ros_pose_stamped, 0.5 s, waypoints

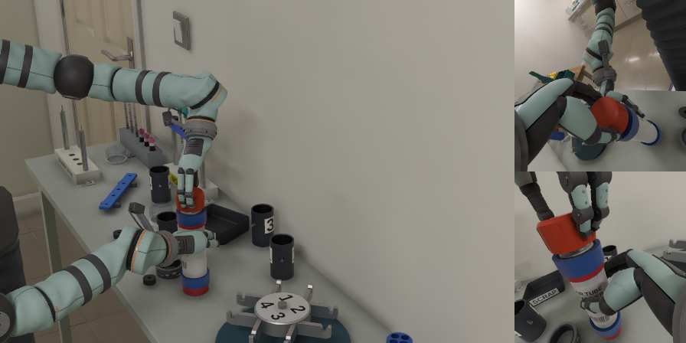R 478 -38 936, 24 83 -50, 96 -27 0, 41, tips 14 13 104, 18 67 105, 5 67 106. L 481 -34 1030, 0 -1 -100, 49 87 -1, 45, tips 13 -9 105, 20 -67 105, 5 -66 105. Base. Camera 131 -1403 1712, 31 86 -41, 94 -34 -2
right_pose: {position: {x: 0.4781, y: -0.0383, z: 0.9359}, orientation: {x: -0.690, y: -0.523, z: -0.400, w: 0.302}}
right_gripper: {position: 0.0413}
right_thumb: {thumb_x: 0.0139, thumb_y: 0.0127, thumb_z: 0.1043}
right_index: {index_x: 0.0182, index_y: 0.0666, index_z: 0.1054}
right_middle: {middle_x: 0.0046, middle_y: 0.0665, middle_z: 0.1055}
left_pose: {position: {x: 0.4809, y: -0.0335, z: 1.0297}, orientation: {x: -0.251, y: -0.968, z: 0.003, w: 0.000}}
left_gripper: {position: 0.0452}
left_thumb: {thumb_x: 0.0130, thumb_y: -0.0089, thumb_z: 0.1046}
left_index: {index_x: 0.0195, index_y: -0.0671, index_z: 0.1053}
left_middle: {middle_x: 0.0046, middle_y: -0.0663, middle_z: 0.1053}
base: {forward: 0.0000, left: 0.0000, turn_left: 0.000}

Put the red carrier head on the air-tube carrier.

right_pose: {position: {x: 0.4785, y: -0.0389, z: 0.9334}, orientation: {x: -0.690, y: -0.523, z: -0.398, w: 0.302}}
right_gripper: {position: 0.0268}
right_thumb: {thumb_x: 0.0163, thumb_y: 0.0549, thumb_z: 0.0873}
right_index: {index_x: 0.0169, index_y: 0.0377, index_z: 0.0965}
right_middle: {middle_x: 0.0046, middle_y: 0.0516, middle_z: 0.1022}
left_pose: {position: {x: 0.4810, y: -0.0331, z: 1.0273}, orientation: {x: -0.313, y: -0.950, z: 0.000, w: 0.003}}
left_gripper: {position: 0.0497}
left_thumb: {thumb_x: 0.0131, thumb_y: -0.0063, thumb_z: 0.1046}
left_index: {index_x: 0.0191, index_y: -0.0704, index_z: 0.1053}
left_middle: {middle_x: 0.0043, middle_y: -0.0685, middle_z: 0.1055}
base: {forward: -0.0001, left: 0.0001, turn_left: 0.000}
